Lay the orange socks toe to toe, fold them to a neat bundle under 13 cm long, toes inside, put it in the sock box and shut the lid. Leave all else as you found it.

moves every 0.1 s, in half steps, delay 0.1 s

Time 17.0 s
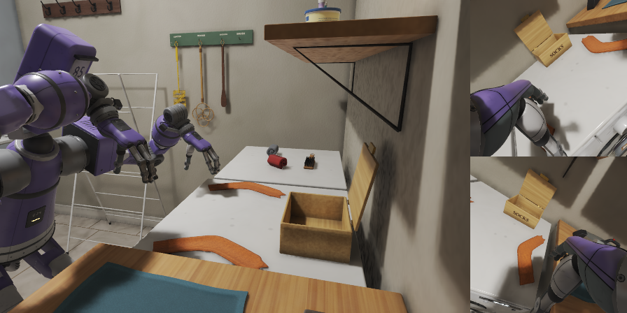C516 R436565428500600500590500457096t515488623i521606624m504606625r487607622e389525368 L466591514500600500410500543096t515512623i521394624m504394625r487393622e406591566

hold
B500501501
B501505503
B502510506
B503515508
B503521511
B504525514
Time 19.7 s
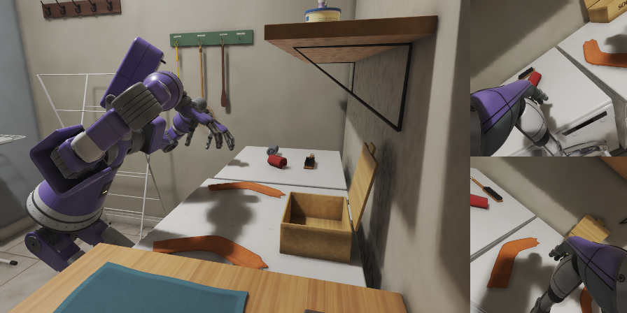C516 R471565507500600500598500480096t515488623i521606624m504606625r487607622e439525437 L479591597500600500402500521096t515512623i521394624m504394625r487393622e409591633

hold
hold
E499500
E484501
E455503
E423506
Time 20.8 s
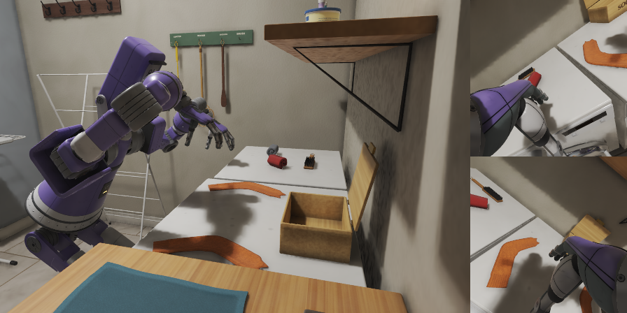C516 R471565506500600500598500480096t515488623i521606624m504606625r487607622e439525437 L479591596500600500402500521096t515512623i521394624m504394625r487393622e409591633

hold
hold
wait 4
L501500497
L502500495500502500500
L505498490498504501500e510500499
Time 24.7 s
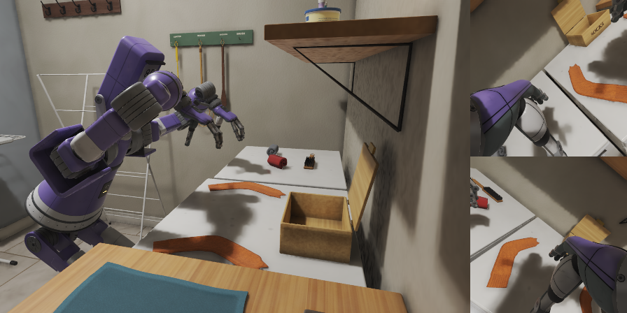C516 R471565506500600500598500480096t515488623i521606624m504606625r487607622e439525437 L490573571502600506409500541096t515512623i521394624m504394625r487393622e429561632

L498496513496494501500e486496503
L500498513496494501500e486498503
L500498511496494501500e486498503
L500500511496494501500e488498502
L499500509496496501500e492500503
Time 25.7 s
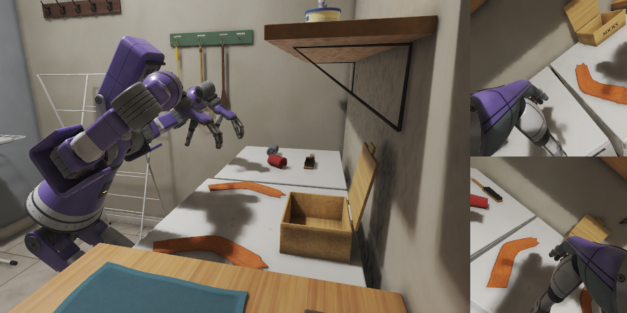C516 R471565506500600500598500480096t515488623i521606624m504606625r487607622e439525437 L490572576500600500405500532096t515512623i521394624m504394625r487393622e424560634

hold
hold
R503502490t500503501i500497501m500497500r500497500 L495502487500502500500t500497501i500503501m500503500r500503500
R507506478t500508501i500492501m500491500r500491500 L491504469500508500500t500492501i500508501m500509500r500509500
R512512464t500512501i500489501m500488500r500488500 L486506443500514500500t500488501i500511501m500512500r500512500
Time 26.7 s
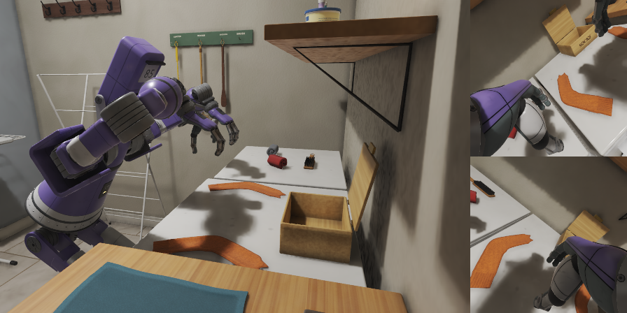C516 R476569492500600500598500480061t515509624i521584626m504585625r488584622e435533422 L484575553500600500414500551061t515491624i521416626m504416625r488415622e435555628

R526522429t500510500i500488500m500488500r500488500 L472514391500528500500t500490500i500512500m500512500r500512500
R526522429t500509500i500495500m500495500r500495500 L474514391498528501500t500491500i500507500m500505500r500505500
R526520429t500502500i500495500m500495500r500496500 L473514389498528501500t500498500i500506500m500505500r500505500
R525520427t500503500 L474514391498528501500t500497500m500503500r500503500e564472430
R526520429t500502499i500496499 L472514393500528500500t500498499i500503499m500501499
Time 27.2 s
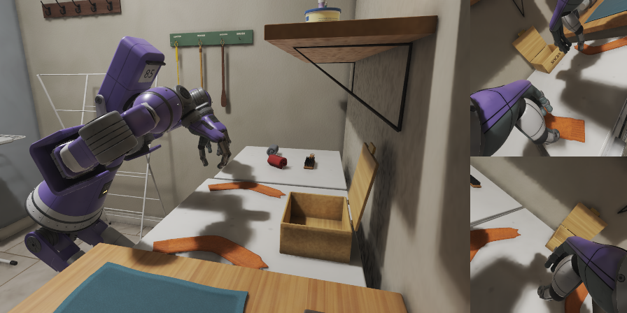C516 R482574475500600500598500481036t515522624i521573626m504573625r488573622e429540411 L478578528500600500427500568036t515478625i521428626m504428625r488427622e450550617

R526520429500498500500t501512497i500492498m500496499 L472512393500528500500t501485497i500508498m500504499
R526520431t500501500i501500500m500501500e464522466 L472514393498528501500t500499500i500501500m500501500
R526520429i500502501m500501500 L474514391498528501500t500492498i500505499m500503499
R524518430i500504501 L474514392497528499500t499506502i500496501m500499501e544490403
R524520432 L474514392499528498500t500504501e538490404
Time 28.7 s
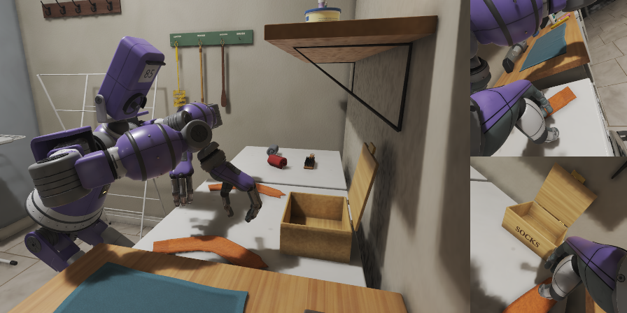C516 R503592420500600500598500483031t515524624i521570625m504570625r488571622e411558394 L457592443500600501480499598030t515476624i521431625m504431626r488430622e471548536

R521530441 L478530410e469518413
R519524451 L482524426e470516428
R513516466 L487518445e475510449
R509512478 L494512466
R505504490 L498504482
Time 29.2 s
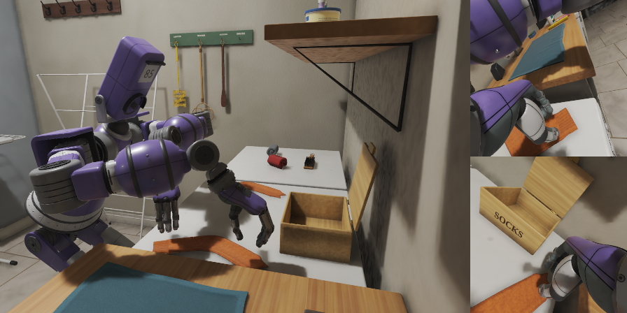C516 R507598408500600500598500482031t515524624i521570625m504570625r488571622e411560394 L452599424500600501480499598030t515476624i521431625m504431626r488430622e465551521

hold
L500500500
hold
R500502500 L500502500
R499514498 L500512500
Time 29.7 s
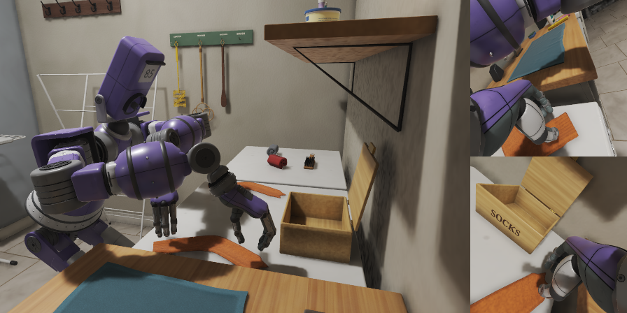C516 R508599407500600500598500482031t515524624i521570625m504570625r488571622e411560394 L452599422500600500479500598030t515476624i521431625m504431626r488430622e464552519

R497526499500502500500 L500524500
R497532497 L500532500500502500500
R499534496 L498534501
R499532496500502500500 L499532503
R497528499 L501526502500502500500
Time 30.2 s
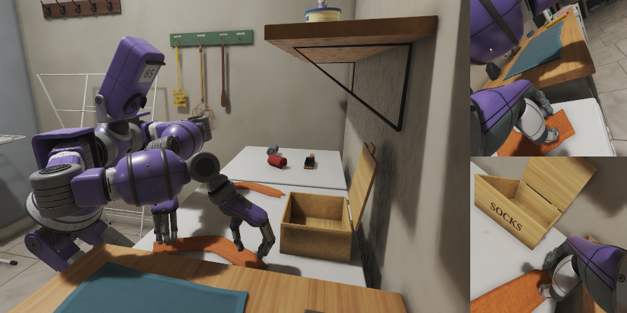C516 R508605406500600500598500482031t515524624i521570625m504570625r488571622e410563394 L452605422500600500480500598030t515476624i521431625m504431626r488430622e465555519

R497520499 L500520500
R499514498 L500516500
hold
R500504500
hold
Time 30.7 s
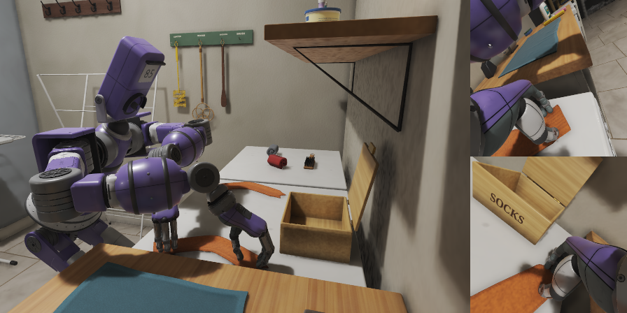C516 R507610405500600500598500481031t515524624i521570625m504570625r488571622e410564393 L452610422500600500481500598030t515476624i521431625m504431626r488430622e465558519

hold
R500504500 L500506500
R500508500 L500510500
hold
hold
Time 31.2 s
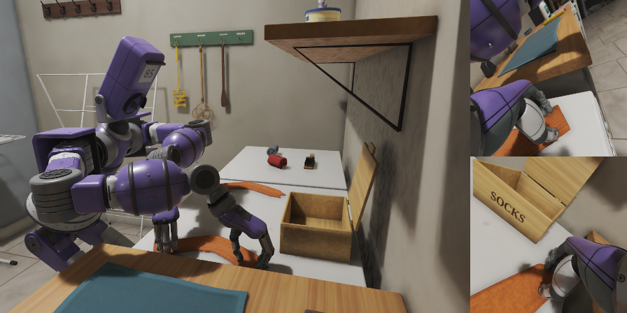C516 R507611406500600500598500481031t515524624i521570625m504570625r488571622e410565393 L452611422500600500481500598030t515476624i521431625m504431625r488430622e465559519

hold
R500506500 L500508500
R500510500t500499500 L500512500
R500510500
L500512500
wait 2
Rt501503500i500497500m500496500r500496500 Lt500496500i500503500m500504500r500504500
Rt501504500i500495500m500495500r500495500 Lt500495500i500504500m500505500r500505500
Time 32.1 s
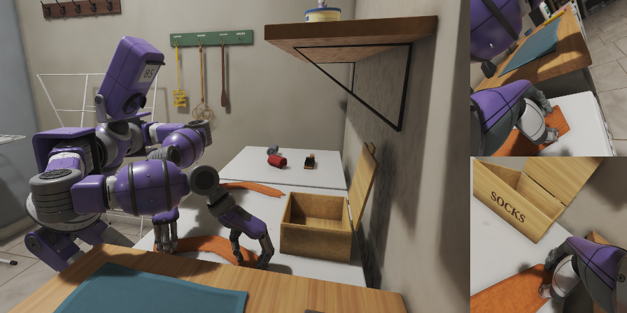C516 R507611406501600500598499481032t514524624i521570625m504570625r488571622e410565393 L452611422500600499481501598030t515476624i521431625m504431625r488430622e465559519

Rm500495500r500495500 Li500504500m500505500r500505500
Rt500504500i500495500m500495500r500495500 Lt501496500i500504500m500505500r500505500
Ri500495500m500495500r500495500 Lt501496500i500504500m500505500r500505500
Rt500503500m500495500r500495500 Lt501496500i500504500m500505500r500505500
Rt500504500i500495500m500495500r500494500 Lt500496500i500504500m500504500r500505500
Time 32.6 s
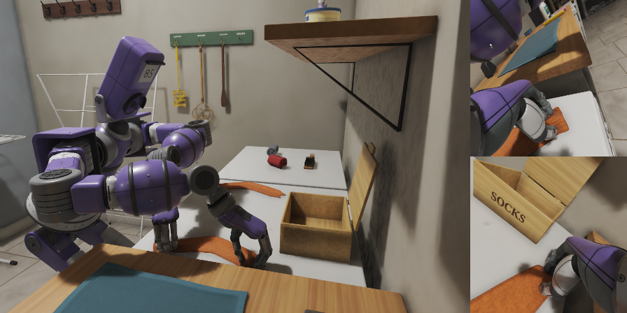C516 R507611406501600500598499481020t515528624i521563625m504563625r488563622e410565393 L452611422500600500481500598019t515471624i521437625m504439625r488438622e465559519

Rt500504500i500496500m500495500r500495500 Lt500496500i500504500m500504500r500505500
Rt500504500i500496500m500495500r500494500 Lt500496500i500504500m500504500r500505500
Rt500504500i500496500m500495500r500494500 Lt500495500i500504500m500504500r500505500
Rt500505500i500496500m500495500r500494500 Li500504500m500504500r500505500
Rt500505500i500496500m500495500r500494500 Lt501495500i500504500m500504500r500506500
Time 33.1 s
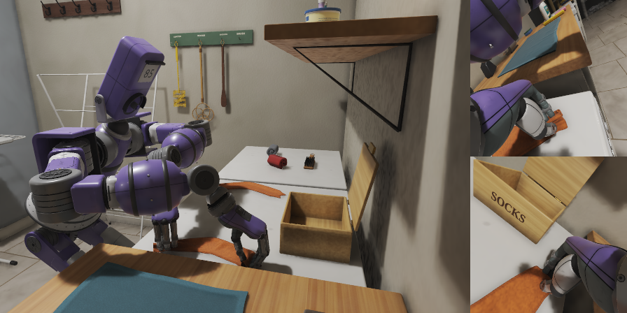C516 R507611406501600500598499481008t515532624i521556625m504554625r488554622e410565393 L452611422500600500481500598006t514466624i521444625m504446625r487446622e465559519

Rt500505500i500496500m500495500r500494500 Lt501495500i500504500m500504500r500506500
Rt500506500i500496500m500495500 Lt501495500i500504500m500504500
Rt500507500i500495500m500496500 Lt501499500i500504500m500505500
Rt500502499i500495499 Li500505499
Rt501509498i500496499m500497499 Lt501496499i500505499m500502500
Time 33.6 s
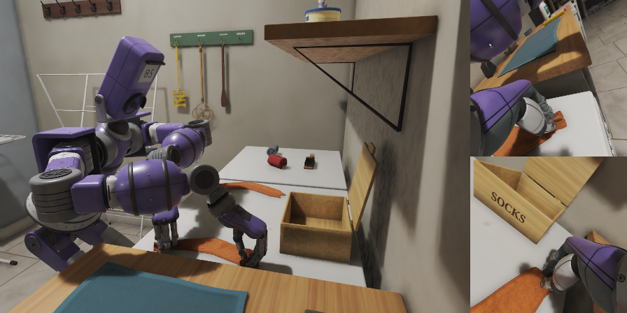C516 R507611406501600500598499481001t514535626i521552626m504550626r487547622e410565393 L452611422500600500481500598000t514464625i521448626m504450626r487452622e465559519

Rt503527490i498486494m501491495 Lt503477491i499511495m501505496
Rt505542479i497478489m501487493 Lt505461481i498519490m501510494
Rt507549471i498473485m502484491 Lt507453472i498525486m501513492
R499508498 L500508500
R501498502i497473485m501484490 L499498504
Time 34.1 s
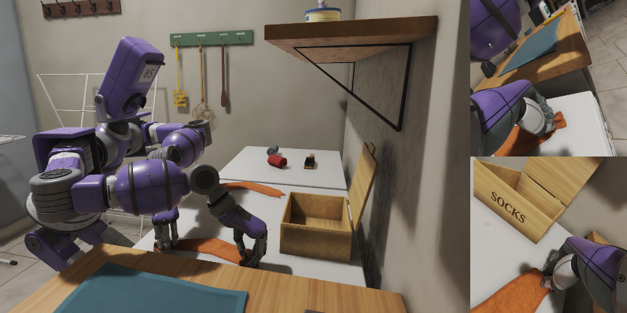C516 R507611406500600500598500481000t515536625i521551626m505549626r487547622e410565393 L452611422500600500481500598000t515462625i521449625m504451625r487453622e465559519

R498482507 L499484509
R499462515t507548471i497472485 L497462516i498526485
R497444522 L495444523
R496432531e506468504 L496432529t507455473i497527485m501514492
R498426543t507548471 L500428542
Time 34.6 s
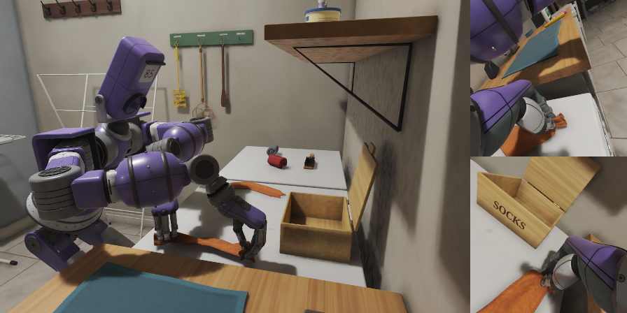C516 R507604408500600500598500481000t515537625i521550626m503549626r488547622e410563394 L451604425500600500481500598000t515461624i521448626m504451625r487453622e467556522

R508434565 L506434564e518452562
R517450588 L513446584m501515492
R524466604500498500500 L519466600502498499500i496528485
R528482607 L522482603
R529494611500498500500e560482542 L525494606e522500603
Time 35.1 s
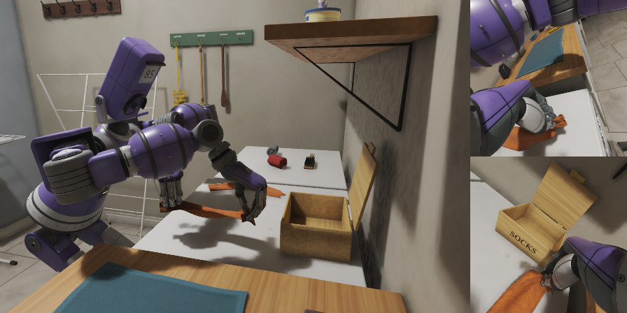C516 R510589429500600500598500481000t516537625i521551626m503548626r488547622e421555400 L454589445501600500480500598000t515461624i522448626m504451625r487453622e473546543

R529500611500498500500e562482548 L527500605501498502500i496528485e516502609
R531500610e562484554 L528500607t507455472e508504612
R530502608500498500500e561488559 L525502606e501510608
R530500606 L524500604i496528485
R530500606 L524500604502498499500
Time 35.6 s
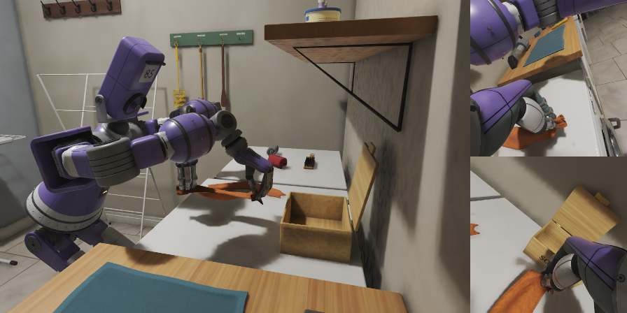C516 R516589454500600500598500483000t516537625i521551626m503548626r488547622e434552411 L459589469500600499479501598000t515461625i522448626m504452625r487453622e474547566

R530500606500498500500 L526500603
R530500608 L526502603503498501500e469516604
R530500606 L526502601501498502500t506454472e461518603
R530502608501498497500 L527502605e451522607
R531506606 L528504602500498500500e446526598
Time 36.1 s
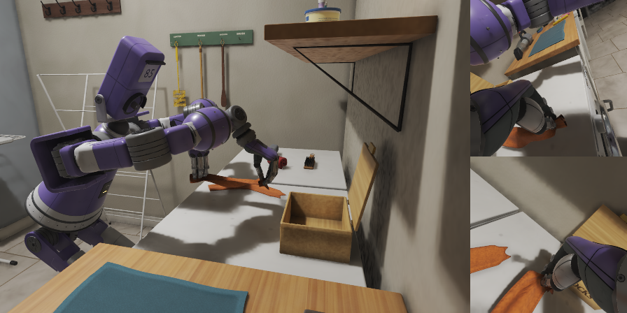C516 R524589482500600500599500484000t516537625i521551626m503548626r488547622e448549432 L466589496500600500478500597000t515461625i522449626m504452625r487453622e468552594

R533508605 L531506604502498499500e440526587
R535512604500498500500 L535512602i496529484m501515491e437524584
R538516599 L536516600
R536516589 L534518588
R529516568 L528516571
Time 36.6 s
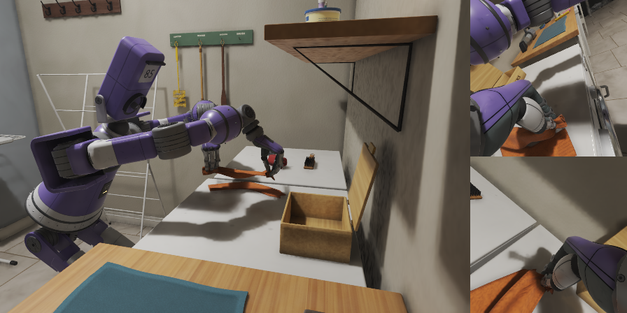C516 R533592511499600500599501486000t516537625i521551626m503548626r488547622e456551464 L475592525500600500477501597000t515461625i522448626m504451626r487453622e449560619

R522512549 L522512549
R515508531 L513506531
L507502513
hold
L500500500
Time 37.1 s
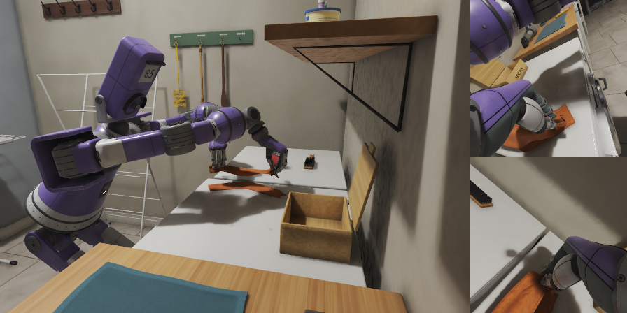C516 R537594521500600500599500486000t516537625i521551626m503548626r488547622e456553475 L479594534500600500477500597000t515460625i522448626m504451626r487453622e444562623

R500500500
R500504500 L500506500
R501518497 L499520496
R499536492 L497536491
R498550482 L496548482
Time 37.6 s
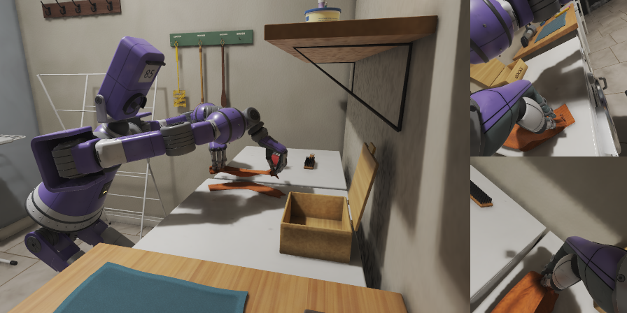C516 R537595521500600500599500485000t516537625i521551626m503548626r488547622e456554474 L479595534500600500477500597000t515460625i522448626m504451626r487453622e444562623

R495552474 L495552474
R494546470 L494546470
R494536470t506546474i497473486m502486492r500501500 L494536470t506456474i496527486m501514492r500499500e517504488
R496526476t503529486i498487493m501498496r499509501 L496526478t503473486i498514493m500503496r499492501
R496518484t500501497i500510500m500515499r499518502 L496518484t500502498i499491500m500486500r499481501
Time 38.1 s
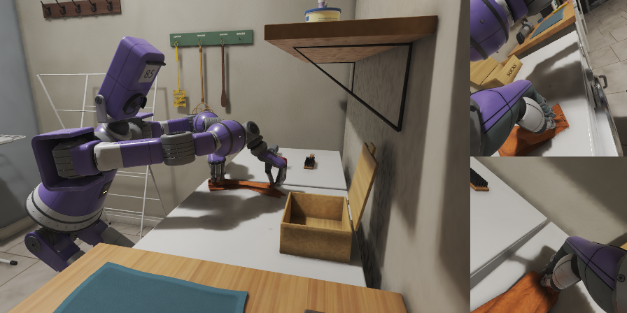C516 R536607515500600500599500485000t516537625i521551626m503548626r488547622e457559465 L478607528500600500477500597000t515461625i522448626m504451626r487452622e447566621

R499510492t500484500i501521500m500521501r500526501 Lt500519500i499485499m500481500r500479500
Rt501480500i502521499m501518500r501517499 Lt500522500i499479499m500478500r501486499
R500500500t500482501m501513500r501508498 Lt500519501m500485500r501491499
Rt500493500i500505500r500502498 Lt500506500i500493500m500494500
Rt500499500m500502500
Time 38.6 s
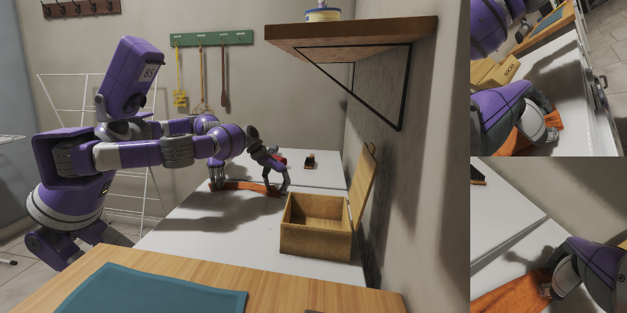C516 R536609512500600500599500485035t515521624i521573625m504571625r488572622e457560462 L477609526500600500477500597037t515479624i521428625m504427625r487430622e449566620

Rt500501500i500499500r500501500
R500496500 L500496500t500503500i500497500m500497500r500496500
R500486500i500499500 L500482500t500508500i500491500m500491500r500490500
R498472501 L500464500t500514500i500486500m500486500r500485500
R495456504 L503442503t500517500i500484500m500484500r500483500
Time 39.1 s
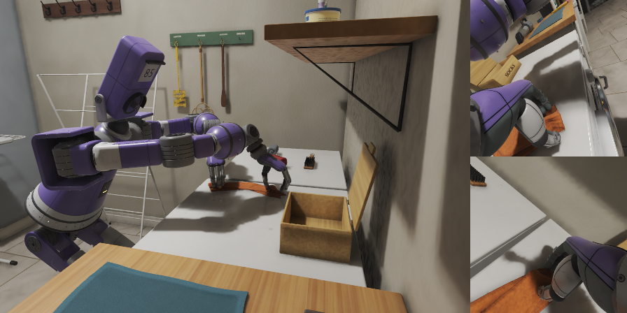C516 R535607512500600500599500485037t515521624i521573625m504573625r487573622e457559462 L477607526500600500477500597049t515485624i521421625m504421625r488420622e449565620

R492452507500502500500 L506432511500496500500t500518500i500483500m500483500r500483500
R487464511 L510440522500486500500t500516500i500487501m500484500r500484499
R486482514500504500500 L514460533500474500500
R487494511500506500500 L519474540500466500500i500495500
R491496510500508500500 L519484542500464500500r500499500
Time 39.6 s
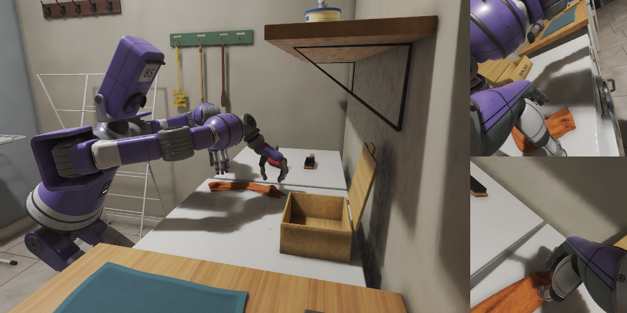C516 R532599515500600500598500483037t515521624i521573625m504573625r487573622e456554463 L480593532501600500462500592096t515509624i521399626m504397626r487396621e445561623

R490498508500508500500 L520488544500462500500
R487498511500508500500 L521488548500462500500
R485500512500506500500 L522488549500462500500
R486500514498506501500 L524490549500462500500
R486502514500508500500 L524490549500462500500
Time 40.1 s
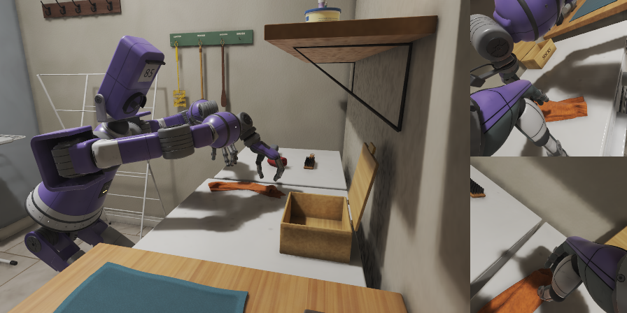C516 R530599517500600500597500477037t515521624i521573625m504573625r487573622e456553464 L485590543500600500436500577096t515509624i521398626m504397626r487396621e439561627

R486504514500508500500 L521490548500462500500
R483504512500508500500 L521488548500462500500
R484502514501506502500 L521488548502462499500
R484502514501506502500 L522488549502462499500
R484502514500506500500 L522488549500462500500
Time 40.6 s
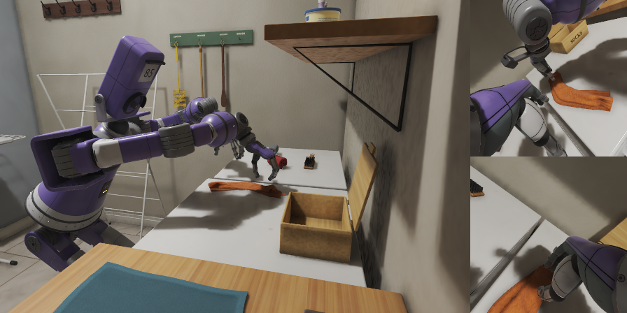C516 R526599521500600500596500471037t515521624i521573625m504573625r487573622e456553467 L490587555500600500414500551096t515509624i521398626m504397626r487396621e433561630

R484502514500508500500 L523490547500464500500
R485502512500508500500 L523490545500464500500
R487502511500506500500 L519492540502468499500
R488502508500504500500 L514492533502474499500
R492502507 L511494524500482500500
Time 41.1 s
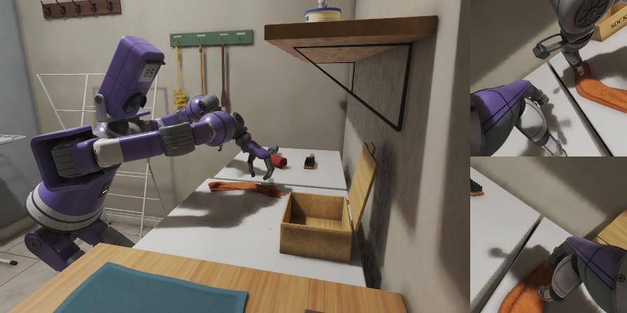C516 R522600524500600500594500465037t515521624i521573625m504573625r487573622e456553469 L496585567500600500403500522096t515509624i521398626m504397626r487396621e430561631

R496500506500502500500 L507496514500488500500
R499500503
L501500502
hold
hold
R499512498
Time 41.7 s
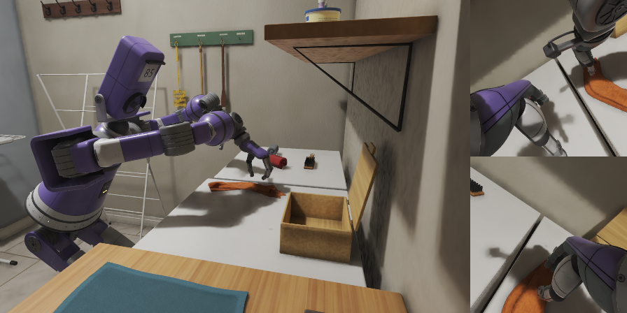C516 R521600525500600500593500464037t515521624i521573625m504573625r487573622e456552470 L497584570500600500401500515096t515509624i521398626m504397626r487396621e430561631

R499526498
R501536497500498500500
R501538497
R501534497e505528496
R499530498t500503500i500497500m500498500r500497500e505530496 Le499498498
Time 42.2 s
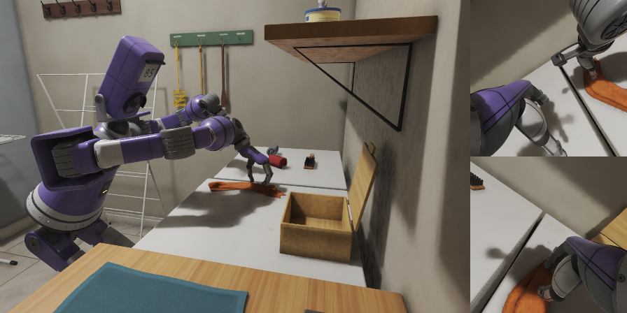C516 R521606524500600500594500465037t515521624i521573625m504573625r487573622e456556469 L497584570500600500401500515096t515509624i521398626m504397626r487396621e430561631

R499524498t500505500i500495500m500495500r500495500
R499514498500498500500t500505500i500495500r500495500
R500510500t500505500i500495500m500495500r500495500
Rt500504500i500495500m500495500r500495500
Rt500504500i500495500r500495500
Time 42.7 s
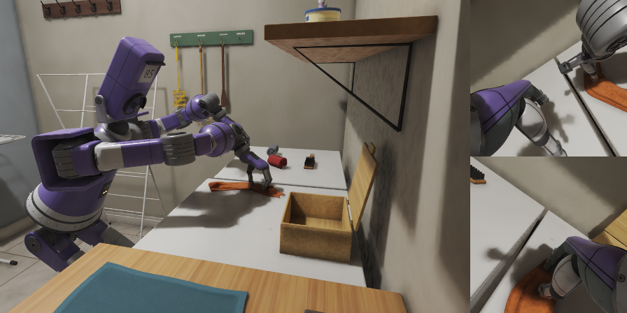C516 R521610524501600500594500465027t515525624i521567626m504568625r487567622e457560468 L497584570501600500401500515096t515509624i521399626m504397626r487396621e430561631

Rt500505500i500494500m500496500r500495500
Rt500505500i500494500m500496500r500495500
Rt500505500i500494500m500496500r500495500
Rt500505500i500494500m500496501r500495500
Rt500506500i500494500m500496501r500495500
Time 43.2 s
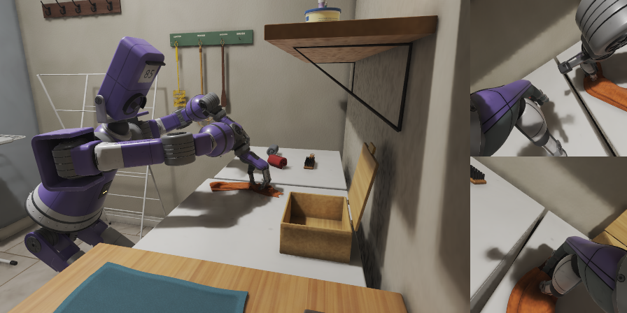C516 R521610524501600500594500465015t515530625i521559626m504561625r487560622e457560468 L497584570500600500401500515096t515509624i521399626m504397626r487396621e430561631

Rt500506499i500493499m500495500r500495500
Rt500507499i500493499m500495499r500495500
Rt500506500i500494499m500495500r500494500
Rt500502500i500494499m500496500r500494500
Rt500501499m500495500
